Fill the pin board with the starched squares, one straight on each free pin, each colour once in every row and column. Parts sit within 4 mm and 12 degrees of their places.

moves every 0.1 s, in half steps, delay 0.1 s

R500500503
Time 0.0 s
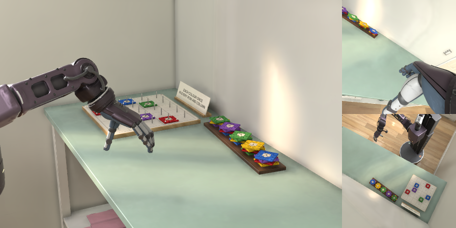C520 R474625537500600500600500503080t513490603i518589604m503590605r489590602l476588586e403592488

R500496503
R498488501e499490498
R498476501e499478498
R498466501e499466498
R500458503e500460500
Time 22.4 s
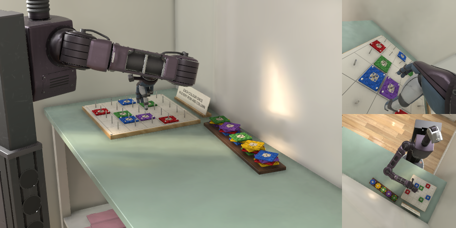C520 R476662716500600501471499596068t513499605i520579606m505580606r492534555l482532549e509607630

R583500420499518498500
R582500422500518500500
R582500422500518500500
R582500422497518500500
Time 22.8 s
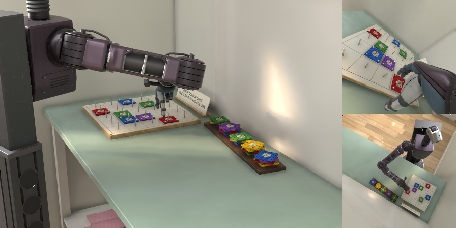C520 R494662699500600501484499599068t513499605i520579606m505580606r492534555l482532550e510604610

R584498421497518500500
R584498421500518500500
R584500421500518500500
R582500422500518500500
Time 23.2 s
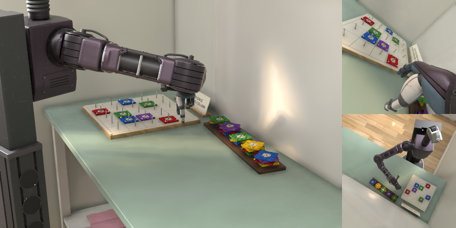C520 R511662682500600501497499600068t513499605i520579606m505580606r492534555l482532550e507600594

R582500425499518498500
R583498424499520498500
R584498421499520498500
R582500422500518500500
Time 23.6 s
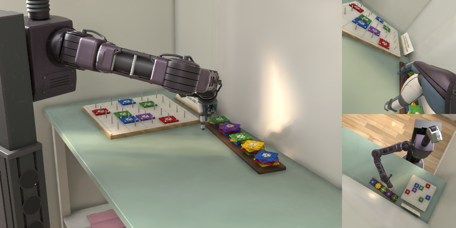C520 R529662666500600500511500599068t513499605i520579606m505580606r492534555l482532550e504597583

R584500421500518500500
R584500421500518500500e493488483
R583498424499518498500
R583498424499518498500
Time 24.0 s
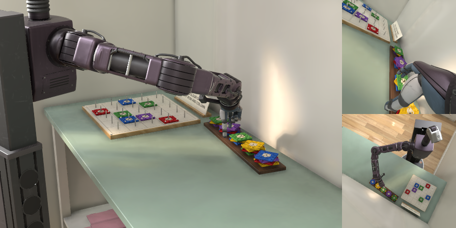C520 R547662649500600501524499597068t513499605i520579606m505580606r492534555l482532550e502595579

R582502422499518498500
R581504424500518500500
R574508431500516500500
R563512441499514498500
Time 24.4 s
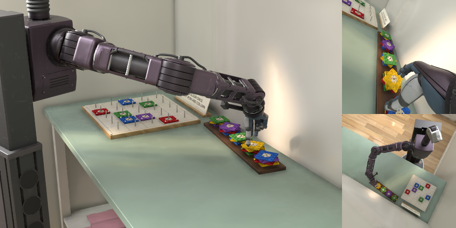C520 R564663632500600501536499593068t513499605i520579606m505580606r492534555l482532550e503598582

R548512457499512498500
R532512470499510498500
R519512482
R507508490
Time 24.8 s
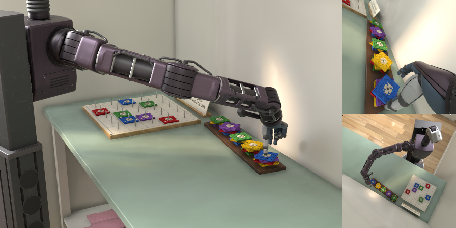C520 R574665623500600501543499590068t513499605i520579606m505580606r492534555l482532550e505601587

R500504497
R500500500
hold
hold
